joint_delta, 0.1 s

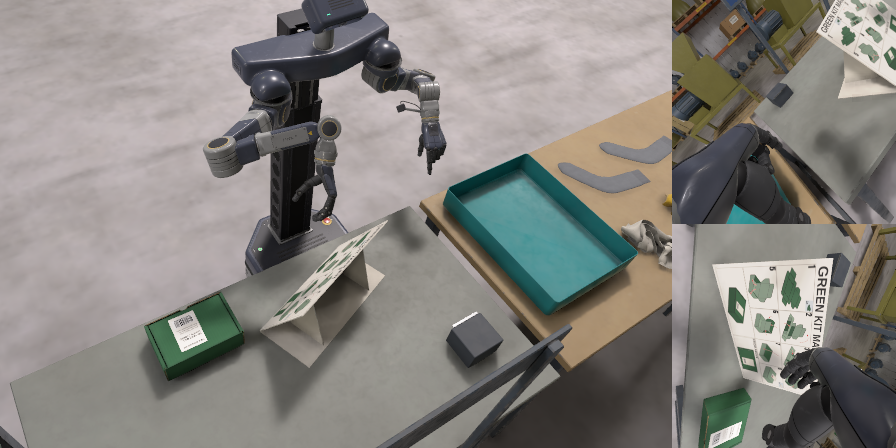R joints 50 100 -68 113 71 -111 -3, 432 -278 332, 5 -79 -61, 72 45 -53, 62, tips 15 8 125, 21 86 125, 4 85 125, -12 86 122, -28 88 109. L joints 96 61 -77 138 68 -76 13, 362 241 222, 13 -4 -99, -93 34 -14, 61, tips 15 5 125, 15 -99 125, 6 -44 75, -10 -40 66, -22 -39 59. Torso joints 589. Base. Camera 1292 -846 1528, -50 39 -77, 53 85 9

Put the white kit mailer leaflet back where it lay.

done
